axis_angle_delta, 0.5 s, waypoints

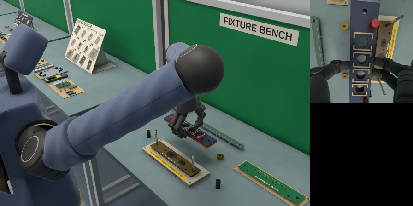R 644 -182 112, -1 0 -100, -99 -13 1, 48, tips 0 -36 161, 15 34 162, -15 34 162. Base. Camera -38 -1177 927, 41 77 -49, 87 -50 -5

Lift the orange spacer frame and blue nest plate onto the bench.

position: 6.6 1.2 -4.3; rotation: 0.04 -1.00 -0.04 0.6; gripper: 3.3; thumb: 0.0 1.7 -0.6; index: 0.0 -1.4 -0.5; middle: 0.0 -1.4 -0.5
base: 0.0 0.0 0.0
